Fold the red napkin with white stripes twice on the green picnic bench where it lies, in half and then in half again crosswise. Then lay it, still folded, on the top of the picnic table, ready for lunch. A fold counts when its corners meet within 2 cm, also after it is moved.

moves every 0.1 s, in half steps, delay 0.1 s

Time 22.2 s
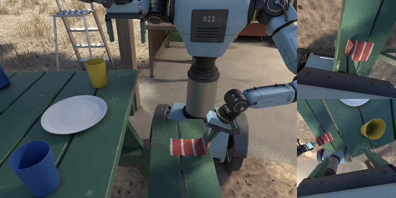C534 R481559431499600500404499527110e436518488 L557659407468595503406468508002e648601415

L469474504498500463500
L462478503498500463500
L455480504498500465500
L447486506498500468500
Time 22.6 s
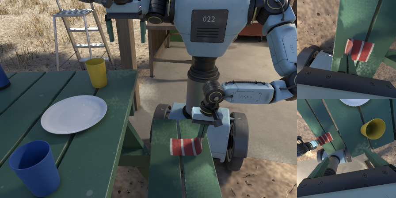C534 R481559431499600500404499527110e436518488 L548654407495600501400495508002e626599409

L443494506497500472500
L440504505497500477500
L440514505497500481500e404482514
L443522506497500486500
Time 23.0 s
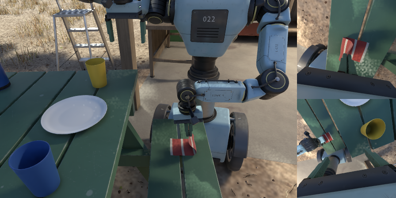C534 R481559431499600500404499527110e436518488 L536655409514599499401514508002e603596410

L445526505499500489500
L452532506499500494500
L458534505500500496500
L468536502
